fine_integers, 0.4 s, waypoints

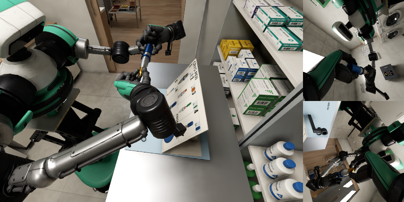R 507 -64 432, 2 100 1, -80 2 -60, 9, tips 15 33 124, 24 58 126, 6 55 125, -10 43 56, -22 42 51. L 513 58 433, -1 -100 1, 98 -1 -21, 20, tips 14 -29 125, 24 -63 125, 7 -64 126, -10 -43 56, -22 -42 51. Base. Camera 591 -394 704, -11 63 -77, 99 13 -3
50696,-6417,43248,-14270,7246,7100,864,1511,3324,12424,2406,5840,12558,572,5536,12495,-1017,4306,5615,-2198,4157,5121,51323,5826,43275,11028,13480,-13733,2006,1377,-2874,12453,2402,-6345,12483,668,-6415,12557,-994,-4314,5582,-2175,-4153,5063,0,0,0

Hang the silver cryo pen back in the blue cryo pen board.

51247,-7586,43280,-14852,5412,5307,1719,1508,2725,12425,2414,6530,12522,573,6344,12484,-1023,4269,5708,-2140,4098,5179,51793,5700,43320,9665,15424,-15406,503,1818,-5989,11214,2073,-4502,11784,583,-5041,11992,-1033,-4270,5585,-2135,-4156,5057,1,-8,-1
